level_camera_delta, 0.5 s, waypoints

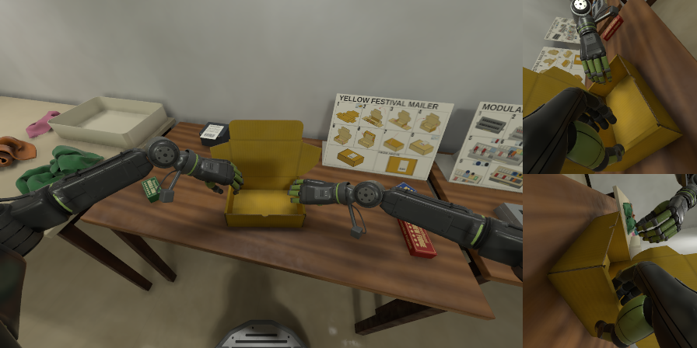R 135 525 406, -19 78 59, -98 -19 -7, 38, tips 14 21 124, 22 72 126, 1 76 127, -12 72 122, -28 74 109. L -105 458 384, 10 96 25, -99 11 0, 30, tips 14 -24 125, 21 -69 125, 4 -69 126, -13 -70 121, -27 -72 109. Base. Head 0 45. Camera 585, 0 71 71, 100 0 0

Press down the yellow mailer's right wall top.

R500516510509499501496t501503500i499497500m502494498r500498500l500498500 L500500500500500500501t500500500i500500500m500499500r500499500l499501500 B500500500
